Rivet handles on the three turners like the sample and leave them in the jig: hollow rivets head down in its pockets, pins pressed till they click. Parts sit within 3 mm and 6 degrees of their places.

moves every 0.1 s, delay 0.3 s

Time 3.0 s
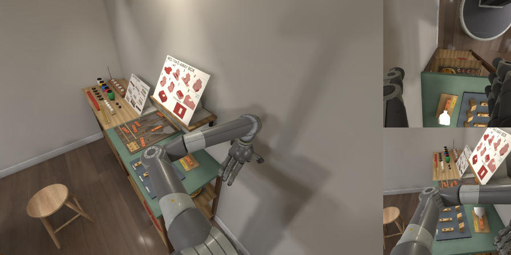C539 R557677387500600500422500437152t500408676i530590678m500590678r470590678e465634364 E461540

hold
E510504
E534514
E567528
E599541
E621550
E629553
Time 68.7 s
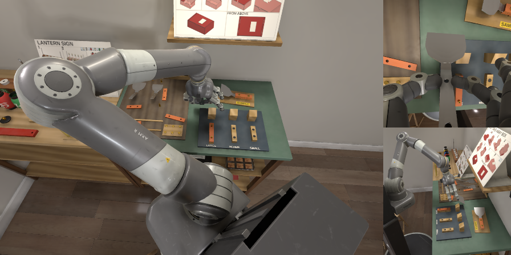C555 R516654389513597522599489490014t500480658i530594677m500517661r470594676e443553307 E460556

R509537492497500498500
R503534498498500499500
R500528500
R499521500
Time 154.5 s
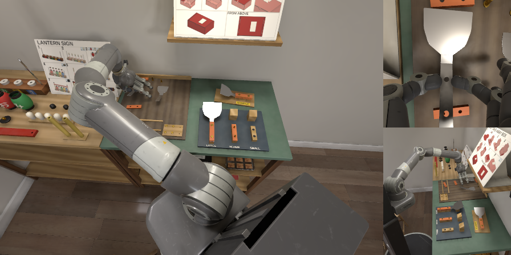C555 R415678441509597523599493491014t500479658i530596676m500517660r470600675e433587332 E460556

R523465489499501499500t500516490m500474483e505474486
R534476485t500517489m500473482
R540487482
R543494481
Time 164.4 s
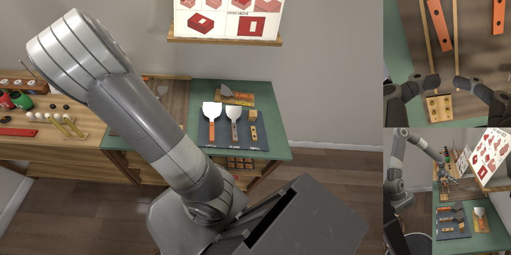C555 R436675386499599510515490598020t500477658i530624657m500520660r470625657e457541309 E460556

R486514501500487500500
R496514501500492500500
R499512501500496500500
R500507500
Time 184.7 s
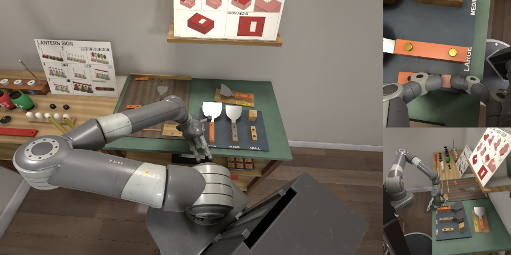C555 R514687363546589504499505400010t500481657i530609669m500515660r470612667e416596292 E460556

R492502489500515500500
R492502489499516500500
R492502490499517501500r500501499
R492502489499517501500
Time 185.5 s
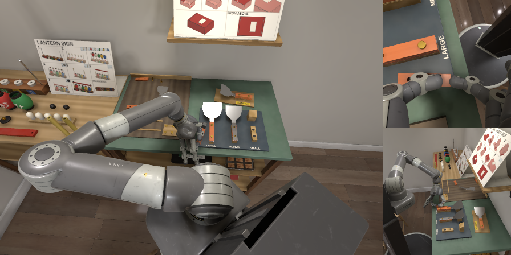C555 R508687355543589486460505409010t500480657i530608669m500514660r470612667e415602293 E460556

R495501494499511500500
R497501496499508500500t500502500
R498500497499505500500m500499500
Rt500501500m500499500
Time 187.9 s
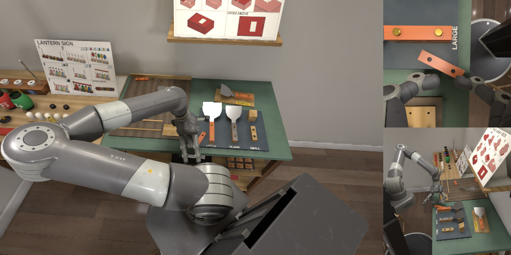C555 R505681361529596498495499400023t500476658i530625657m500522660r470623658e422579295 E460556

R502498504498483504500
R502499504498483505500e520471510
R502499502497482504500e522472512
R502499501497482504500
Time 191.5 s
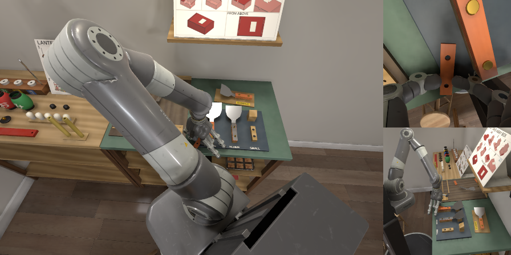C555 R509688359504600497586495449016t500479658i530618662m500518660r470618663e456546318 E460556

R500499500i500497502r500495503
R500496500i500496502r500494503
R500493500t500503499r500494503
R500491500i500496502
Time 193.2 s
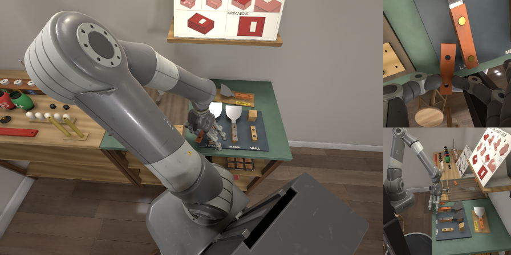C555 R517673362505600498592495462015t500479658i530606671m500518660r470605670e463538308 E460556

R545500513500489499500
R544500514500489499500
R540502513500490499500
R534504510501491499500
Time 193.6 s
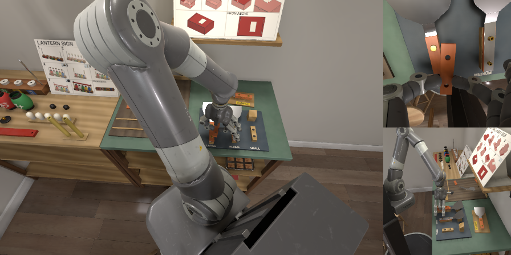C555 R534672367505600499597495477015t500479658i530606671m500518660r470605670e477536321 E460556

R521507507501493500500
R508510503500496500500
R500508500500498499500
hold
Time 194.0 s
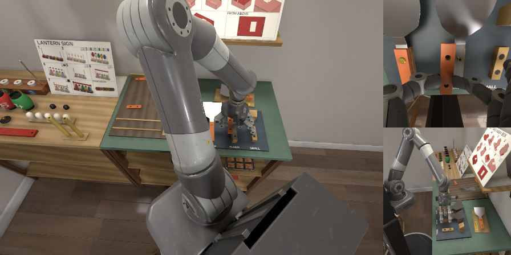C555 R548674371505600499599495491015t500479658i530606671m500518660r470605670e487537330 E460556

hold
hold
R507502495
R512503489
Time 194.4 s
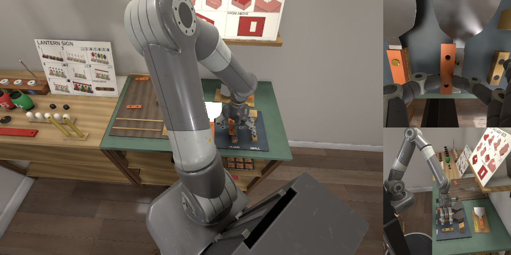C555 R549676371505600499600495493015t500479658i530606671m500518660r470605670e487538332 E460556

R512504488
R509505490500500501500
R504505495
R502504498
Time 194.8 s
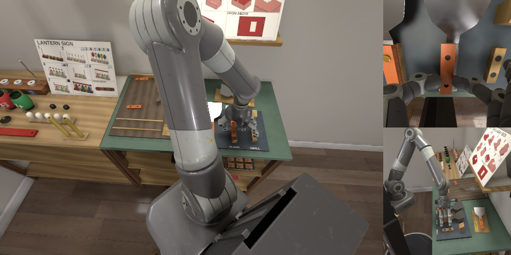C555 R553678367505600499600495493015t500479658i530606671m500518660r470605670e490538332 E460556

R500503500
R499503500
hold
hold
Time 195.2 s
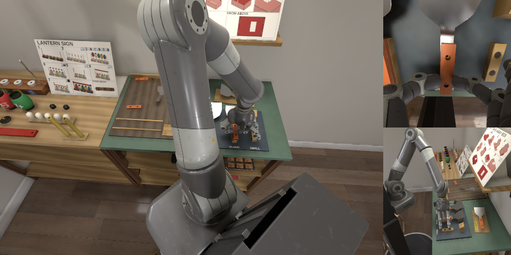C555 R554680366505600499600495493015t500479658i530606671m500518660r470605670e492538334 E460556

hold
R501502500
R501505500
hold
Rt500502499m500497499
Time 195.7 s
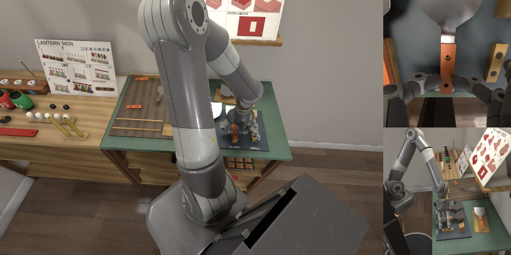C555 R554680366505600499600495493015t500479658i530606671m500518660r470605670e492538335 E460556

Rt500501500m500499500
Rt500499500m500501500
Rt500498500m500502500
Rt500496500m500504500
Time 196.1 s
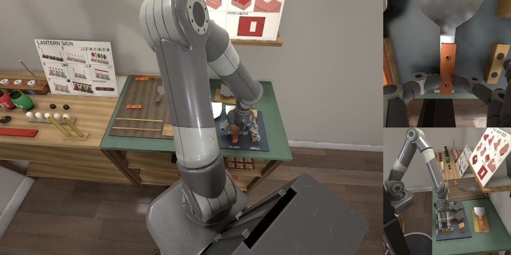C555 R554681366505600499600495493015t500479658i530606671m500518660r470605670e492539335 E460556

Ri500506496m500504500r500506496
Ri500512492r500511493
Ri500515490r500512493
Ri500512491r500509494
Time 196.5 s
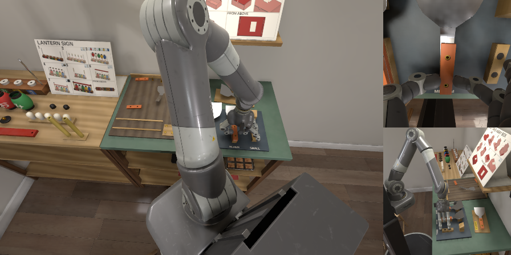C555 R554681366505600499600495493021t500476658i530607670m500521660r470606670e493539335 E460556

Ri500507494r500508494
Ri500504496r500506495
Rr500505496
Ri500502498
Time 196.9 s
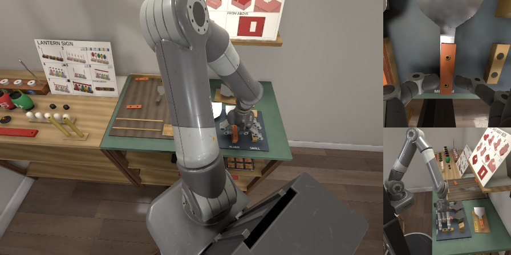C555 R554681366505600499600495493024t500475658i530622659m500522660r470621660e493539335 E460556

R500499500t500505500m500495500
R500493500
R498487500500499500500t500505500
R489486501500496500500t500501499i500499502m500497498r500499500
R478490501500494500500t500501500i500501500m500499500r500501499
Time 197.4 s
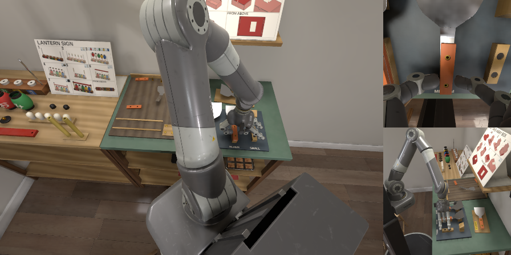C555 R554680366505600499600495492018t500478658i530624657m500519660r470624658e492538334 E460556

R465494502500493501500t500500499i500499501m500498499r500501499
R455498503500493501500t500501499i500495505m500496499r500499501
R451500503500492500500t500501500i500501499m500501500r500504497
R450500502500491501500r500503497
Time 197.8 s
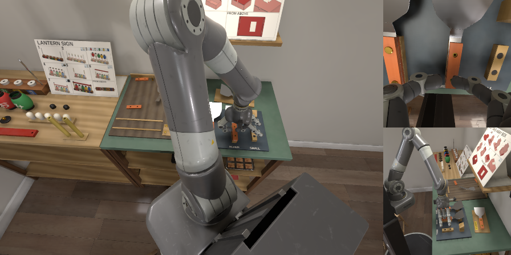C555 R545675367504600500600496500014t500480658i530625657m500517660r470622660e488534326 E460556

R450500502499491501500i500504496m500502501
R450500503499492501500i500501499
R450500504500492502500r500504496
R450500503500491502500
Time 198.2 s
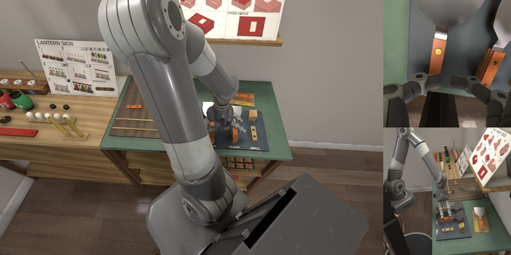C555 R526675368504600501599496512013t500480658i530624657m500517660r470623659e480532316 E460556

R451500503500491501500
R450500503500491501500
R450500503500492501500
R452501503500493502500
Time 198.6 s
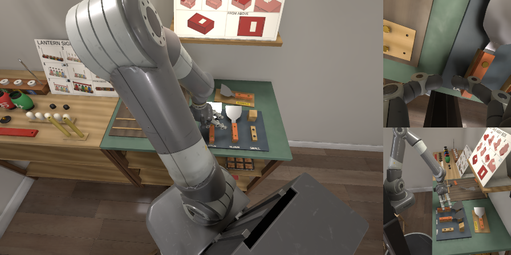C555 R503675370503600500597497525013t500481658i530625657m500517660r470622660e473533309 E460556

R458506502500492502500e484507496
R468512502500491501500e485509502
R482514501500494501500e491508507
R495512501
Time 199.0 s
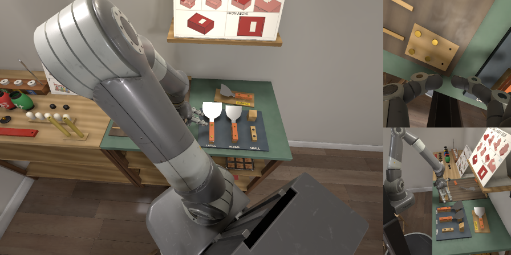C555 R480677371502600501592498538013t500481658i530625657m500517660r470622659e466535305 E460556

R501507500
hold
hold
hold
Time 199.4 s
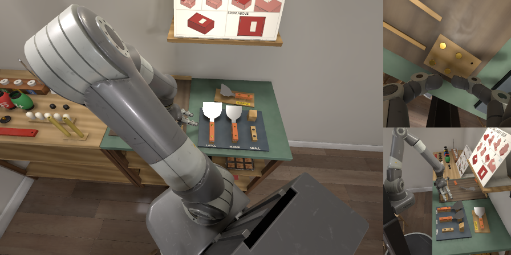C555 R475681372501600500590499543013t500481658i530625657m500517660r470622659e462538307 E460556

hold
hold
R501506501500499500500
R501513501
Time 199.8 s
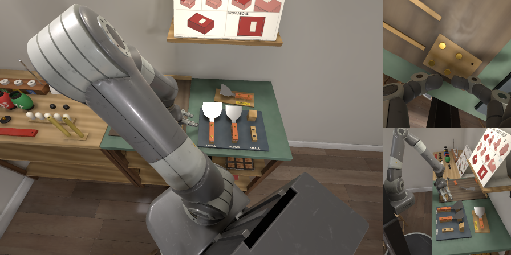C555 R475681371501600501590499543013t500481658i530625657m500517660r470622659e463537307 E460556

R501514501
R501511500
R500506500
hold
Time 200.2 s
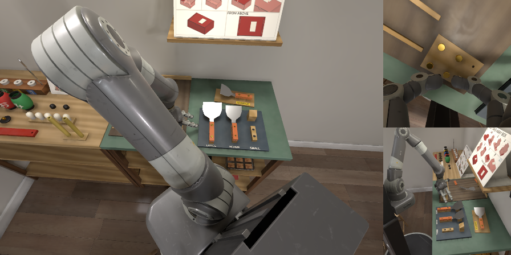C555 R476686372501600500590499544013t500481658i530625657m500517660r470622659e461540311 E460556

hold
Rt500504500m500496500r500503497
Rt500505500m500495500
Rm500495500
Rt500504500m500495500r500503497
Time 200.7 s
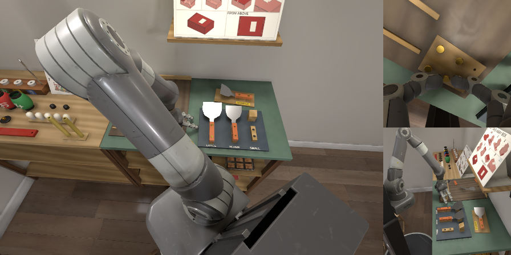C555 R475687372501600501590499544012t500481658i530625657m500516660r470622659e461540312 E460556

Rt500499500m500499499
Rt500500499i500496503m500497498r500501499
Ri500494505r500499501
Rt500502499i500493506m500497499r500498501
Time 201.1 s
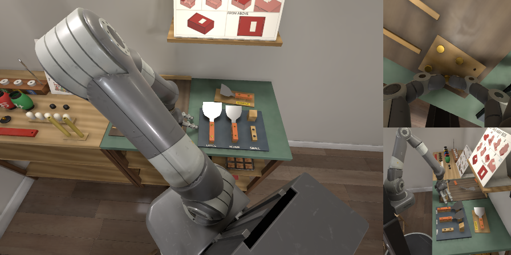C555 R475687372501600501590499544005t500485658i530625657m500513661r470621660e461540312 E460556

Ri500493506r500498501
Ri500493505r500498501
Ri500496503r500494504
R500499500
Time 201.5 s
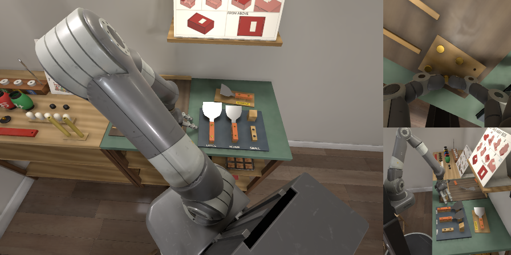C555 R475687372501600501590499544005t500484658i530616664m500512660r470617663e461540312 E460556

R500494500i500497502r500495504
R500486500500501500500
R500475500500503500500
R502468500500505500500
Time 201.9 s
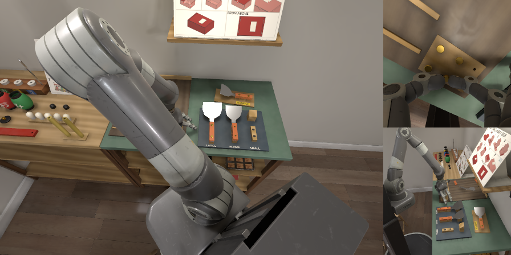C555 R475686372501600501590499544005t500484658i530613666m500512660r470612666e461540311 E460556

R514466498500507500500
R529469497500509500500
R541481496499509500500
R548492495499508500500
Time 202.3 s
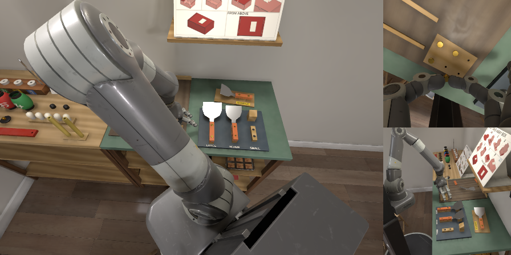C555 R480672371501600501594499535005t500484658i530611668m500512660r470611668e467533302 E460556

R550498495499508499500
R550500494500508499500
R550500494500507499500
R550500494500507500500
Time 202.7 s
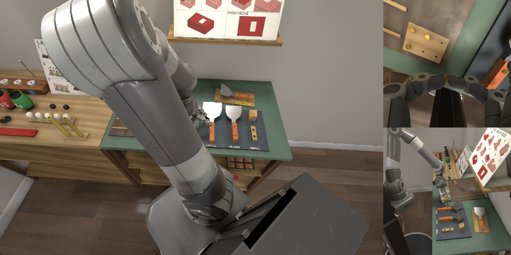C555 R500668369500600500597500523005t500484658i530611668m500512660r470611668e477529302 E460556

R550500495500508500500
R550500495500508499500
R550500495500507499500
R549501495500507499500
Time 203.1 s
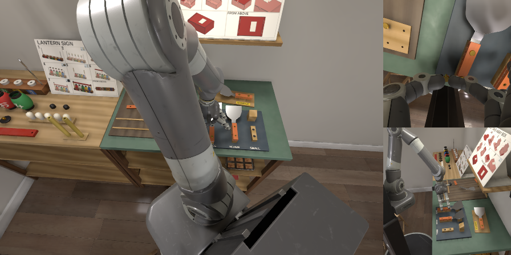C555 R522668366499600501599500512005t500484658i530611668m500512660r470611668e485528307 E460556

R550502495499507499500
R547503495499506499500
R537510496500507499500
R525517497501507499500
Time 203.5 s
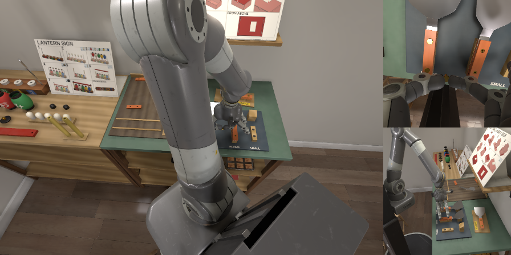C555 R542668364500600500600500502005t500484658i530611668m500512660r470611668e491529316 E460556

R512517498500505499500
R503513499
R500507500
R499502500
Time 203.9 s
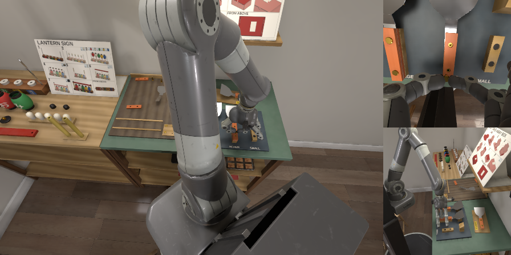C555 R553674363500600500600500493005t500484658i530611668m500512660r470611668e496533327 E460556

hold
hold
R500500501
R501502501
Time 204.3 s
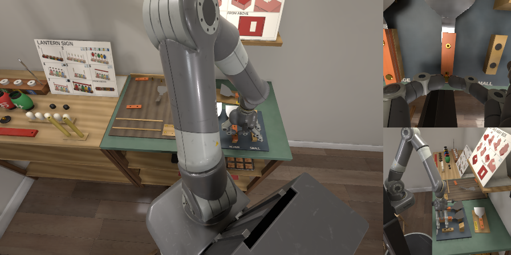C555 R553676363501600500600499493005t500484658i530611668m500512660r470611668e496534328 E460556

R501503500
R500503500
R500503500
R500503500
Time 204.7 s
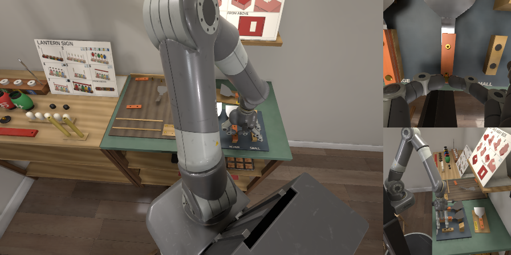C555 R554677363501600500600499493005t500484658i530611668m500512660r470611668e496534329 E460556

hold
hold
R500503500t500502499m500496498
R500505500t500503499m500495498
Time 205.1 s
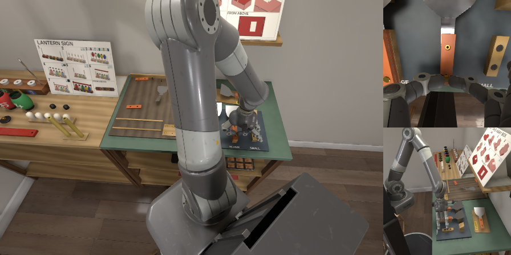C555 R554678363501600500600499493004t500484658i530611668m500512660r470611668e496535330 E460556

R500505500i500501499
R500505500r500500499
R500504500
Rt500502499m500496498
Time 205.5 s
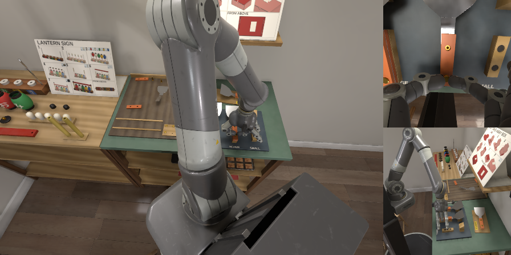C555 R554679363501600500600499493004t500484657i530611668m500512660r470611668e497535331 E460556

R500502500t500501500m500499500r500501500
R500501500t500499500i500499501m500501500r500500501
Rt500498500m500502500
R500500500t500496500m500504500
R499495499500500499500
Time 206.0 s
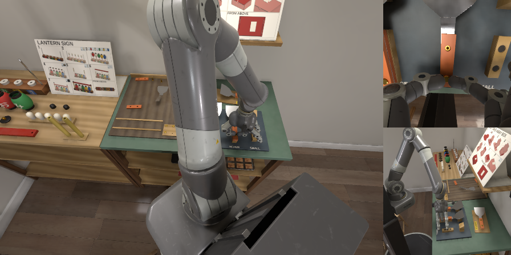C555 R554679363501600500600499493005t500484657i530611667m500512660r470612667e497536332 E460556

R499492499500500497500i500502498m500503500r500502498
R499494499t500499500i500508494r500508494
Ri500511492r500511492
Rt500500501i500510493r500510492
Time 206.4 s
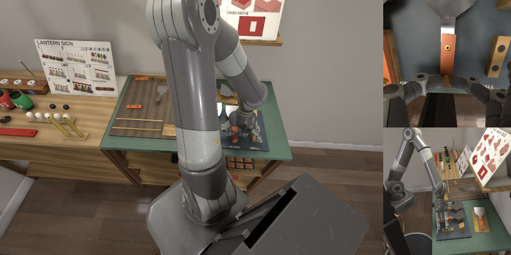C555 R553678363502600500600498493011t500481657i530611668m500516660r470611668e495535329 E460556

Ri500506495r500506495
Ri500503497r500504497
Ri500502498
R501500500t500504500m500496500r500501499
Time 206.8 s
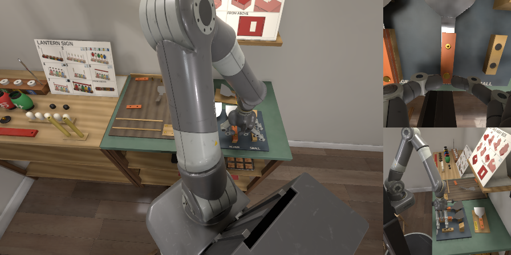C555 R553677363503600500600497493013t500480657i530622659m500517660r470621660e494534329 E460556

Rt500505500m500495500
Rt500505500
Rt500504500m500495500
Rt500504500m500495500
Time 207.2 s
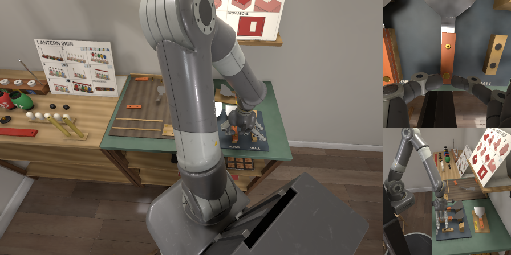C555 R554677363503600500600497493008t500483658i530622660m500514660r470623659e495534329 E460556

Rt500504500m500495500
Rt500504500
R500504500t500500499m500499499
R500509500t500502498i500500499m500496498r500499501
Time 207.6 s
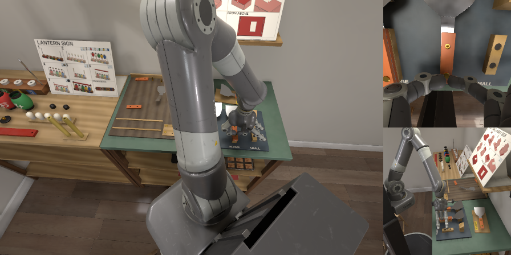C555 R554677363503600500600497493000t500487658i530622660m500509660r470623659e495534329 E460556

R500512500i500498502r500497502
R500512500t500503499i500498502m500495498r500497503
R500510500t500505499i500498502m500491497r500496504
Rt500506498i500495504m500489495r500492506
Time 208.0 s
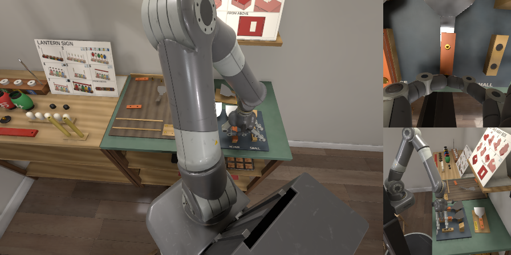C555 R554679363503600500600497493000t500488657i530620661m500508659r470622659e495536331 E460556

Ri500493505m500489496
Ri500493505r500493505
Rr500498501
Ri500494504
